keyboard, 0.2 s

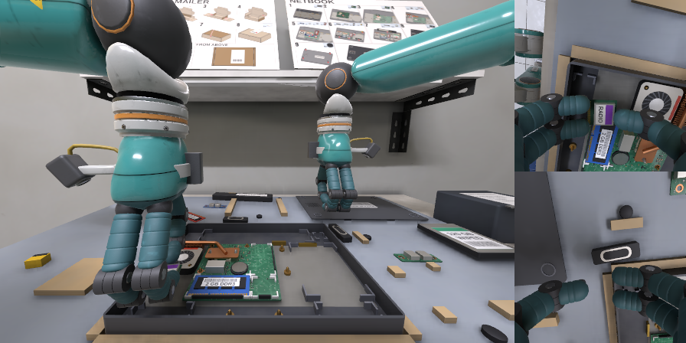R 145 121 335, 0 100 0, -5 0 -100, 20, tips 0 -19 130, 12 18 131, -12 18 131. L -99 137 168, -1 100 0, -15 0 99, 20, tips 0 20 130, 12 -17 131, -12 -16 131. Base. Head 0 8. Camera 977, 0 14 99, 100 0 0

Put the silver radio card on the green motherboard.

L> d52 f1 w5 e5 x4
